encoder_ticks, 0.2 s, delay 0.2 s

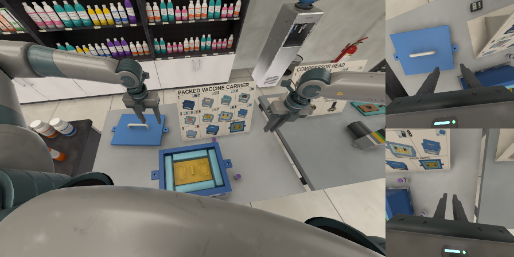R joints 103 54 -117 122 -93 72 -122, 501 -286 177, 0 0 -100, 15 -99 0, 18. L joints 98 57 -111 132 83 -76 -96, 449 277 177, 0 0 -100, 16 -99 0, 66. Torso joints 761. Base. Camera 123 13 692, 52 9 -85, 18 -98 0
3219,2661,715,3440,994,2862,662,18,3163,2697,783,3548,2995,1179,957,66,761,0,0,2048

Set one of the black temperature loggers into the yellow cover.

3223,2662,716,3441,998,2865,661,18,3156,2598,803,3293,3067,1192,871,66,758,0,0,2048
